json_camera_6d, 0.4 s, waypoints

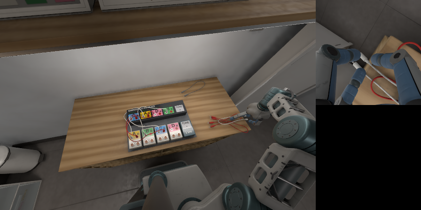R 619 89 709, 26 49 83, -96 8 25, 120, tips 0 -32 158, 20 0 158, 0 106 151, -20 0 158. Base. Head 78 60. Camera 695, 0 -50 -87
{"arm": {"position": [0.619, 0.089, 0.709], "rotation": [-0.053, 0.867, -0.496, -0.965, 0.084, 0.250], "gripper": 0.120, "thumb": [0.000, -0.032, 0.158], "index": [0.020, 0.000, 0.158], "middle": [0.000, 0.106, 0.151], "ring": [-0.020, 0.000, 0.158]}, "base": [0.000, 0.000, 0.000], "head": [1.363, 1.048]}

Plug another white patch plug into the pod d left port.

{"arm": {"position": [0.580, 0.089, 0.709], "rotation": [-0.055, 0.866, -0.496, -0.965, 0.082, 0.250], "gripper": 0.120, "thumb": [0.000, -0.033, 0.158], "index": [0.020, 0.000, 0.158], "middle": [0.000, 0.106, 0.151], "ring": [-0.021, 0.000, 0.158]}, "base": [0.000, 0.000, 0.001], "head": [1.362, 1.048]}
